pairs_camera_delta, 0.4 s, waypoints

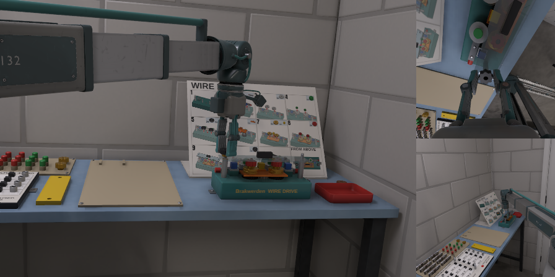R 45 25 1056, -7 98 18, 55 19 -81, 32. Base. Camera 331, 6 -98 -19

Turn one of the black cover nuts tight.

position x=+0 y=+0 z=-1 rotation rx=+0.5 ry=-7.3 rz=-1.4
